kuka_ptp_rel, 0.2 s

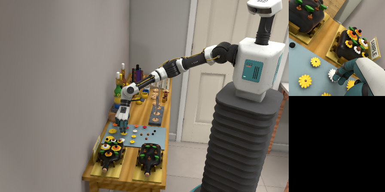R joints -6 62 62 103 -50 -66, 328 -613 55, 1 1 -100, 93 37 1, 45, tips 15 17 124, 23 77 125, 6 77 125, -10 40 66, -22 39 60. Torso joints 426. Base. Camera 1440 233 977, -75 -48 -45, -55 83 4

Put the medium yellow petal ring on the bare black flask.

PTP_REL {A1 4.79, A2 -2.64, A3 -6.39, A4 -1.68, A5 -2.71, A6 -3.94}
GRIP(45.9)
